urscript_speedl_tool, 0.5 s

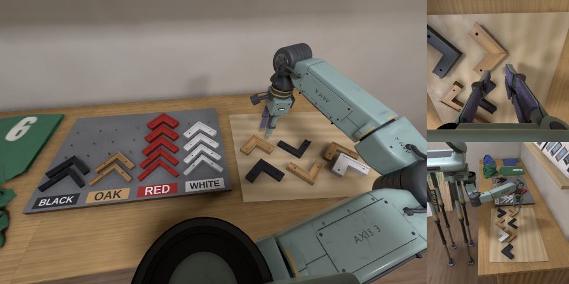R 200 440 439, 0 100 1, -3 -1 100, 29. Base. Head -8 50. Camera 526, 0 77 64, 100 0 0

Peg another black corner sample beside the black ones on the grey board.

speedl(in_tool([-0.237, -0.066, 0.018, 0.00, 0.01, -1.24]), a=5)
rq_move(192)
set_base([0.000, 0.000, 0.000])
set_head([0.00, 0.00])
